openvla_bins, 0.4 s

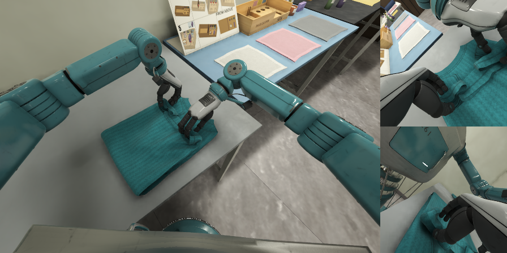R 5 16 522, -33 71 62, -74 22 -64, 31, tips 15 24 124, 21 69 126, 4 70 125. L -88 -90 593, -30 70 65, -75 25 -61, 31, tips 15 -24 124, 21 -69 125, 4 -69 125. Base. Head 3 56. Camera 493, 0 -56 -83

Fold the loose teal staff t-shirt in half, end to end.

125 130 127 148 149 112 160 128 118 128 128 138 128 128 138 128 125 130 128 147 151 113 159 128 138 128 128 118 128 128 118 128 128 128 128 128 128
